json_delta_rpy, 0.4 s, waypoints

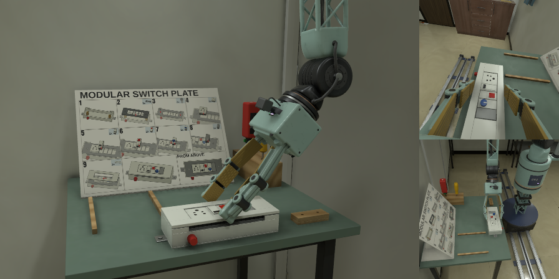R 542 -462 65, 68 0 -74, 0 -100 1, 91. Camera 812 219 344, -33 -92 -20, -94 33 1

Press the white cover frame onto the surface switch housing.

{"arm": {"position": {"x": 0.2, "y": 0.2, "z": -10.7}, "rotation": {"roll": -0.1, "pitch": 0.0, "yaw": 0.0}, "grip": 0.45}}
